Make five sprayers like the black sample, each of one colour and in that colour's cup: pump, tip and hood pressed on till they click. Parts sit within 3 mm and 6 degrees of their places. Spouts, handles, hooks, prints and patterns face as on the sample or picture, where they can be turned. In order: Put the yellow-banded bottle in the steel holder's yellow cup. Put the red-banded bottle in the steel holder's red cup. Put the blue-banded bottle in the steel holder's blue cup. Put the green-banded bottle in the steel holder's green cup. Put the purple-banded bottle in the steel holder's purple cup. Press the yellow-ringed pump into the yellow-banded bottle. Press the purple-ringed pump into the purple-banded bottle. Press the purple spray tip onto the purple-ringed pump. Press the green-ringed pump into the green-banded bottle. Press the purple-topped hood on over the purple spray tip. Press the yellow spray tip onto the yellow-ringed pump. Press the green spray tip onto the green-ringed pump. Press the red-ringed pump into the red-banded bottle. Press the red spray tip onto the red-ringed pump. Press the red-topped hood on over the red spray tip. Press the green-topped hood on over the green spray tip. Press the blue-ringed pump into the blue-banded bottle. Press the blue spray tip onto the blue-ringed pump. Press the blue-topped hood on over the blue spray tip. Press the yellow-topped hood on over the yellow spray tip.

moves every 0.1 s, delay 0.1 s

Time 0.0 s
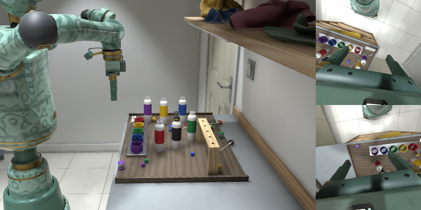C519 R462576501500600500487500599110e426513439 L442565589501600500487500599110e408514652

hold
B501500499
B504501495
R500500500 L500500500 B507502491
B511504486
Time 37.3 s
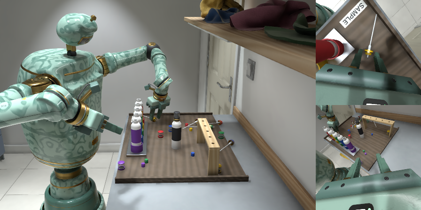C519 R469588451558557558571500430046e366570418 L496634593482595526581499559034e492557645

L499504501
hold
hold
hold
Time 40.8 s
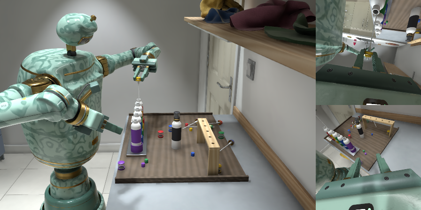C519 R469588451558557558571500430046e366570418 L478574560475542413596500473024e467567674

hold
L498502500500500499500
L496505500
L496510500
L498516500
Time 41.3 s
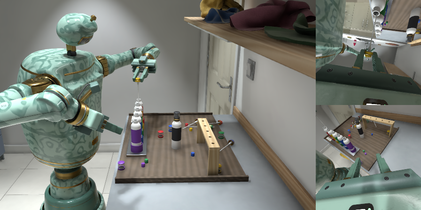C519 R469588451558557558571500430046e366570418 L478575560476542413596499473024e466567674

L500524501e496504503
L500530501e497506501
L499532501e498507500
L499531501
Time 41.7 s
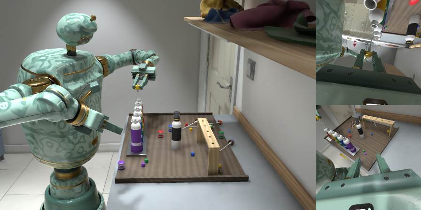C519 R469588451558557558571500430046e366571418 L477586560475542413596499473024e465570675

L499526501
L499519500
L500509500
hold
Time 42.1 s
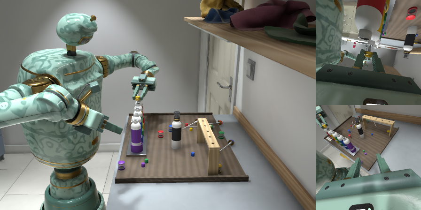C519 R469588451558557558571500430046e366570418 L477596560476542413596499473024e464573676

hold
hold
L500503500
L500507500
L500508500
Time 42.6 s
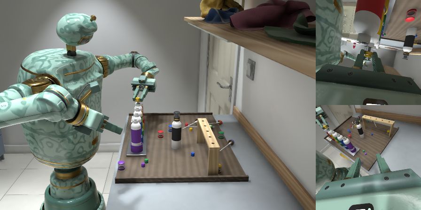C519 R469588451558557558571500430046e366570418 L477598560476542413596499473024e465573675

L500507501
L500506501
L499505500
L499506499
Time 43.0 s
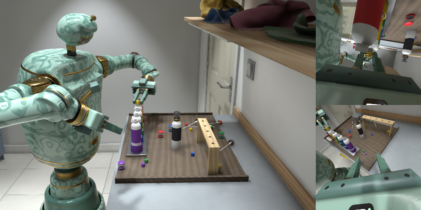C519 R469588451558557558571500430046e366570418 L478602560476542413596499473024e464574675

L499507499
L499508499
L499510499
L499510499502501500500
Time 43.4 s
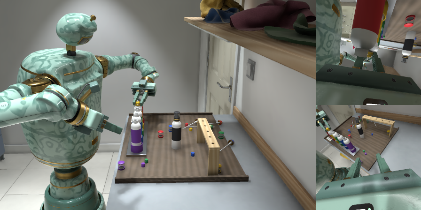C519 R469588451558557558571500430046e366570418 L477603560476541412596499473024e465575675

L499509499
L500505500
L500501501
L500500501
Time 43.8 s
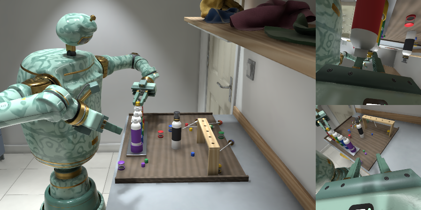C519 R469588451558557558571500430046e366570418 L477603560476541412596499473024e465575675

hold
L499500501
hold
L500500501501500500511
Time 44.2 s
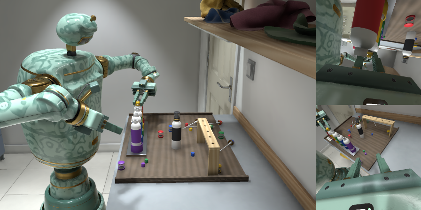C519 R469588451558557558571500430046e366571418 L477603560475542413596499472024e465575675

hold
hold
L500500500500500500500
L500499501
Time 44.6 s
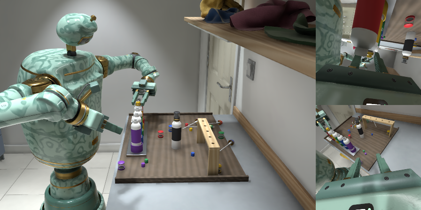C519 R469588451558557558571500430046e366570418 L477603560475543413596499472035e465575675

L501495504
L502491508501500501500
L503490512505498507500
L504490515509496514500
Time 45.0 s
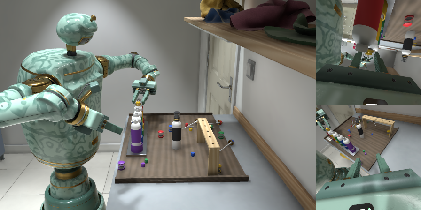C519 R469588451558557558571500430046e366570418 L478601562475543413596500472035e463574676

L505494514514494520500
L505498513519491525500
L508501512522488526500
L512502511522486524500e512490493
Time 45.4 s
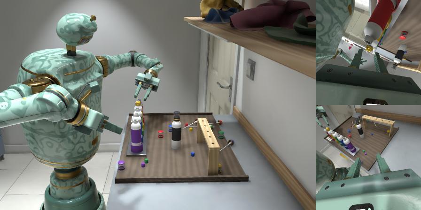C519 R469588451558557558571500430046e366570418 L480598568469552420594532485035e463571676

L520504510521483522500
L527507510521481521500
L534510509520479520500
L538512509519477518500
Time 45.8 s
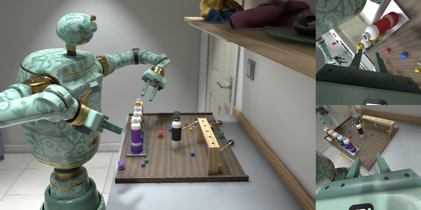C519 R469588451558557558571500430046e366570418 L489600573467565431575562523035e469568672

L541514509519476517500
L543516509518476516500
L544518509517475514500e518492483
L545520510517474513500e518490481
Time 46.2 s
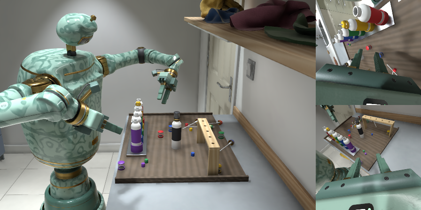C519 R469588451558557558571500430046e366570418 L507606577471575440542566562035e477565666

L544521511517474512500
L543522513517474512500
L542522514517474511500
L541521514518473511500
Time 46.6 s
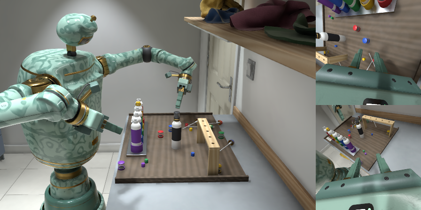C519 R469588451558557558571500430046e366571418 L527615582476583450500551586035e486562656

L540520514519473510500e520503469
L538519513519474509500e519509467
L532517511518475509500e518514466
L526515508516477509500e517518465
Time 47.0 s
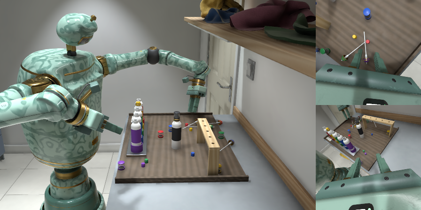C519 R469588451558557558571500430046e366570418 L544623588478591466457523588035e494563643

L518511504512484506500e511515472
L509506501508491503500e506510482
L503503501504495501500
hold
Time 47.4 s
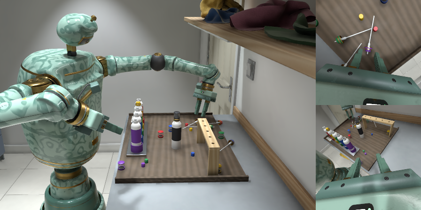C519 R470588451558557558571500430046e366571418 L553628590475594477435502576035e500569631

L500500500500500500500
hold
hold
L497507499
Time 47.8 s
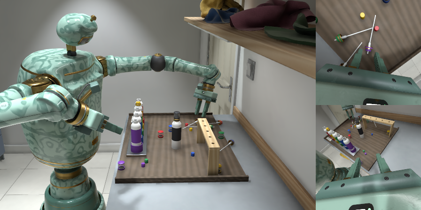C519 R469588451558557558571500430046e366570418 L553628590475594478434501575035e500569630

L495513497e498512505
L495513497499500500500
L496511497
L497509497
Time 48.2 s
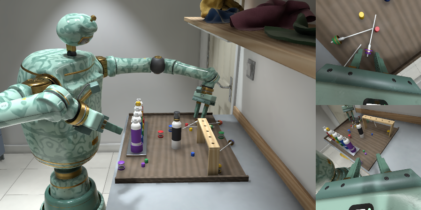C519 R470588451558557558571500430046e366571418 L552633589475594477434501575035e500573631

L498508498
L499504499
hold
hold
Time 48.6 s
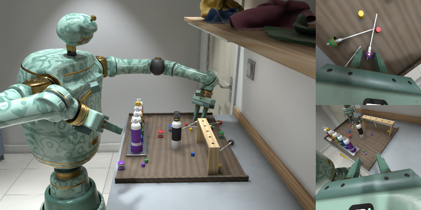C519 R470588451558557558571500430046e366571418 L551636588475594477434501575035e499575631

R503509508496499503477 L499499500500500500465
R508520516492497506500
R514531524487496509500
R517538530484495511500 L501499501
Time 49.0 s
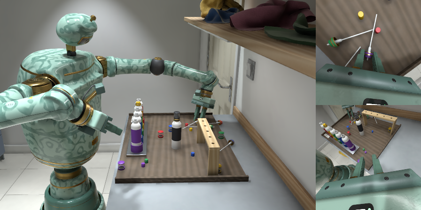C519 R471592455554563556573499431023e370570417 L551636588475594477434501575024e499575631

R518541532483494512500 L502494502
R517541532483493512500 L502489502500501499500
R517541532483493512500 L499484499501505498500
R517540531483493513500e575503508 L493482494503511497500
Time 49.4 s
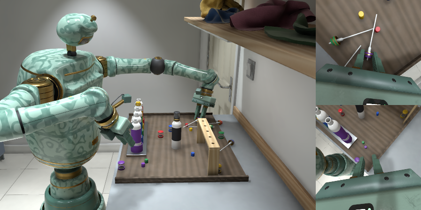C519 R479610469536584542580496440023e395571412 L552633589476594477434502575024e499573632

R516536529484493512500 L486479487505520493500
R514531526486494511500 L481478481506527490500
R509523519491496508500 L478477477505530488500
R506514511495497505500 L478478475504531487500
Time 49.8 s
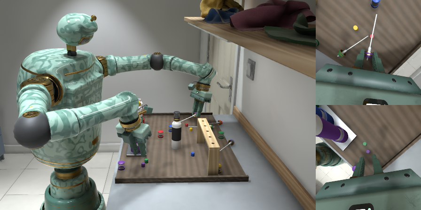C519 R486627482515596523586499449023e426573418 L546625584482598490458501591024e499567633

R502506505497498502500 L478478474502531486500
L478478473500531486500
L478478472499530486500
L478478470497530486500
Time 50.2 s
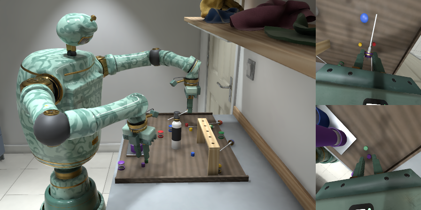C519 R488631485509598518588501452023e433573422 L537615572502600499505501600024e498562635

L478477468495529486500
L477477468493529486500
L476478468492529486500
L476478467490529487500
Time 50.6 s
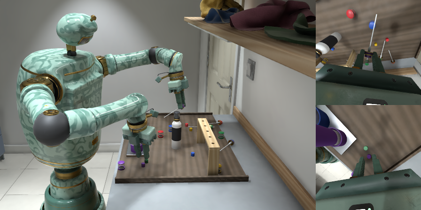C519 R488631485510598518588500452023e433573422 L527606558522597487549500587024e497561635

L475478466488529489500
L473479466487529490500
L472480466486529491500
L471479467485529493500
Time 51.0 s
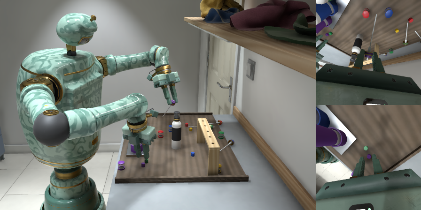C519 R488631485510598518588500452023e433573421 L516596544528588461582499557024e498564636

L470480467485530495500
L469480468484530497500
L468480469483530499500
L467481469483530500500
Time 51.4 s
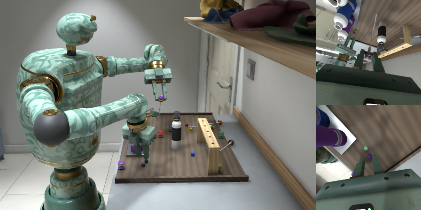C519 R488631485510598518588500452023e433573421 L502587529510574433599499515024e499573633

L467481470484529502500e504530474
L466481472484529504500
L468483475485528505500
L473485479488524505500
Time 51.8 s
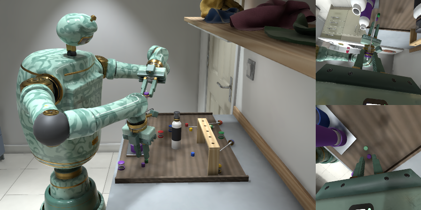C519 R488631485510598518588500452023e433573421 L489580518480558421597499475024e500585623

L481489486492516504500
L488494493495509502500
L494497498498504501500
hold
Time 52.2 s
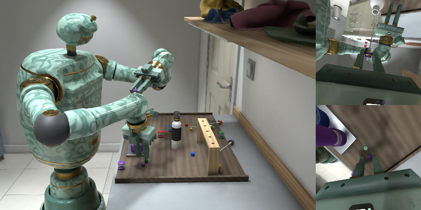C519 R488631485510598518588500452023e433573421 L479574509451543424584499445024e500591612

hold
hold
hold
R500506501500501500500 L499502502
R501513501 L498506503500500499500
